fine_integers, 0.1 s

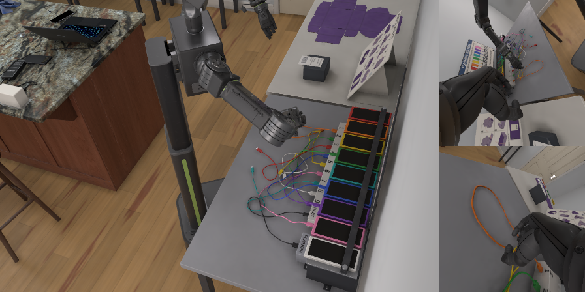R 404 -176 41, 19 -8 -98, 38 92 0, 12, tips 14 22 91, 14 57 91, 5 37 62, -8 34 56, -18 33 50. L 401 180 316, 34 -6 -94, 18 98 0, 15, tips 14 -20 91, 14 -59 92, 6 -37 62, -8 -34 56, -17 -33 50. Base. Camera -87 -1458 1370, 8 70 -71, 97 -22 -11
40425,-17637,4082,5758,28854,-595,1226,1398,2201,9059,1430,5688,9141,513,3687,6183,-810,3372,5566,-1805,3252,5000,40095,18044,31558,2455,27768,-438,1524,1405,-1984,9067,1399,-5885,9154,555,-3651,6187,-800,-3362,5552,-1741,-3291,5011,0,0,0

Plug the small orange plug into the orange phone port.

40458,-17419,3851,5628,28818,-509,1237,1409,2157,9134,1426,5666,9139,505,3730,6137,-810,3371,5573,-1791,3254,5009,40095,18011,31559,2456,27777,-448,1510,1400,-2003,9067,1374,-5919,9144,556,-3652,6196,-807,-3369,5490,-1769,-3292,4957,13,-10,0
